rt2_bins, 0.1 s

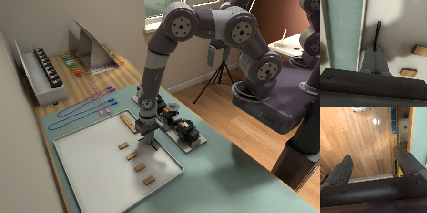R 348 44 220, 0 0 -100, 0 100 0, 94. L 250 505 16, 0 0 -100, -4 100 0, 5. Base. Camera -256 793 657, 65 -44 -62, -56 -83 0

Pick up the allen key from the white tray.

0 129 129 127 129 127 128 109 128 127 130 128 128 128 255 128 128 128
